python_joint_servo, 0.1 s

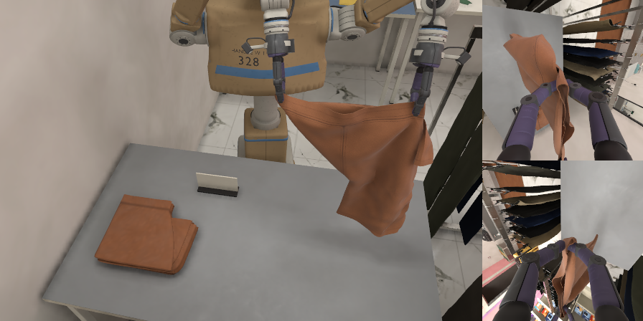R joints 155 -17 -120 65 -60 42 9, 461 19 586, 57 6 -82, -81 20 -55, 0, tips 0 -2 146, 0 11 148. L joints 148 36 -121 76 -72 29 -58, 522 331 588, 56 -15 -82, 81 -14 57, 0, tips 0 8 147, 0 -9 148. Torso joints 628. Base. Camera 1207 -50 1177, -67 -3 -74, -1 100 -4
right.servo_j([2.699, -0.304, -2.098, 1.139, -1.054, 0.726, 0.159])
right.gripper.move(0.000)
right.move_thumb(0.000, -0.002, 0.146)
right.move_index(0.000, 0.011, 0.148)
left.servo_j([2.581, 0.622, -2.118, 1.325, -1.258, 0.504, -1.014])
left.gripper.move(0.000)
left.move_thumb(0.000, 0.008, 0.147)
left.move_index(0.000, -0.009, 0.148)
torso.move(0.628)
base.move(0.000, 0.000, 0.000)

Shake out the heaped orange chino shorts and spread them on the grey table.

right.servo_j([2.700, -0.304, -2.098, 1.140, -1.056, 0.728, 0.159])
right.move_thumb(0.000, 0.025, 0.128)
right.move_index(0.000, -0.032, 0.119)
left.servo_j([2.581, 0.624, -2.117, 1.325, -1.258, 0.504, -1.014])
left.gripper.move(0.001)
left.move_thumb(0.000, -0.022, 0.128)
left.move_index(0.000, 0.034, 0.117)
